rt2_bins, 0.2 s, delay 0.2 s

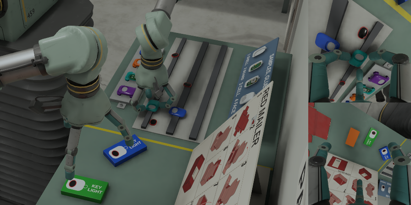R 464 -410 220, 0 0 -100, 0 100 0, 142, tips 0 -82 147, 71 41 147, -71 41 147. L 452 -22 3, 0 0 -100, -46 -89 0, 48, tips 0 32 133, 28 -16 133, -28 -16 133. Camera 821 -1009 946, -26 70 -66, 93 36 2

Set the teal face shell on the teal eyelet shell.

0 128 128 128 128 128 128 0 128 128 128 128 128 128 128 128 128 128 128 128 128 128 128 183 128 125 128 125 130 128 131 129 128
